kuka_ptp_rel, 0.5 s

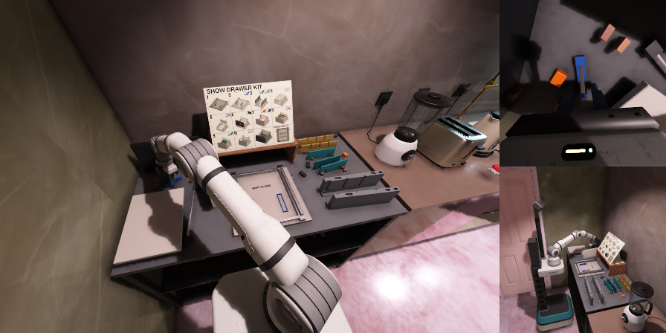R joints -31 68 51 10 62 80, 666 402 28, -8 13 -99, -80 -59 -1, 32. Torso joints 566. Base. Camera 3 133 739, 68 -15 -71, -21 -98 0

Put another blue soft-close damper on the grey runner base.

PTP_REL {A1 -0.09, A2 0.30, A3 -0.11, A4 0.02, A5 -0.11, A6 0.06}
GRIP(0.0)
